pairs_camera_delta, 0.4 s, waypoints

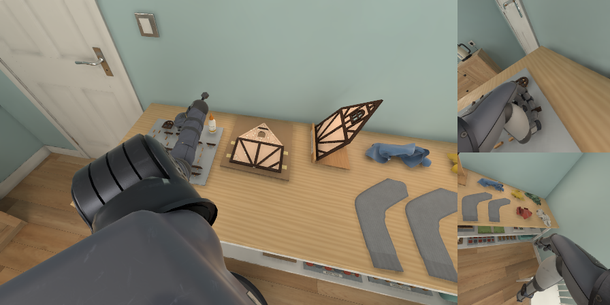R 505 399 -17, 0 64 77, 82 -44 37, 96, tips 15 -12 123, 21 106 124, 4 106 125, -13 107 122, -28 104 102. L -211 -125 948, 1 48 88, 95 27 -16, 0, tips 18 -34 106, 19 -54 108, 7 -43 69, -10 -41 61, -21 -40 55. Base. Head 55 50. Camera 652, 0 -64 -77

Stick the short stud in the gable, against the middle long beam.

R: position x=+0 y=+0 z=+0 | L: position x=+22 y=-36 z=-19 rotation rx=-0.1 ry=-0.1 rz=+0.3 thumb thumb_x=+1 thumb_y=-3 thumb_z=-1 index index_x=+0 index_y=+3 index_z=-1 middle middle_x=+0 middle_y=+0 middle_z=+0 ring ring_x=+0 ring_y=+0 ring_z=+0 little little_x=+0 little_y=+0 little_z=+0 | base forward=+0 left=+0 turn_left=+0.0 | head pan=-1.0 tilt=-0.1
